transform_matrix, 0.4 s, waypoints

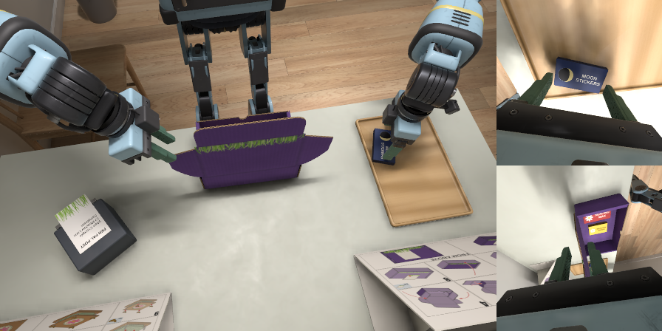R 502 -159 231, 0 42 -91, -100 1 1, 30. L 466 353 53, 0 -2 -100, 93 -36 0, 89. Base. Camera 820 -48 784, -42 5 -91, 16 99 -2
right matrix: -0.015 -1.000 0.000 0.502 -0.905 0.013 0.425 -0.159 -0.424 0.006 -0.905 0.231; gripper: 0.030
left matrix: 0.357 0.934 -0.002 0.466 0.934 -0.357 -0.016 0.353 -0.015 0.003 -1.000 0.053; gripper: 0.089
base: 0.000 0.000 0.000

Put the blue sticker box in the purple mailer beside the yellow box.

right matrix: -0.014 -1.000 0.000 0.502 -0.905 0.013 0.425 -0.159 -0.425 0.006 -0.905 0.231
left matrix: 0.349 0.937 -0.002 0.466 0.937 -0.349 -0.016 0.355 -0.015 0.004 -1.000 0.019; gripper: 0.109
